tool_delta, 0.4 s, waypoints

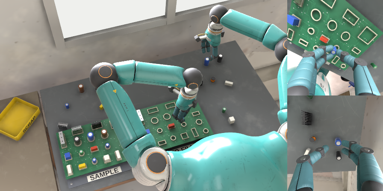R 296 1201 1046, -1 100 0, -30 0 95, 32, tips 0 -25 145, 12 24 147, -12 24 147. L 161 1204 727, -4 100 -3, 66 5 75, 4, tips 0 10 145, 12 -12 146, -12 -11 146. Base. Camera 1289, 0 83 56, 100 -1 0

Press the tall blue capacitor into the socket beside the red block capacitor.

R493508520500499499500t500499500i500500500m500500500 L492507520500499500496t500494498i500507498m500504499 B500500500
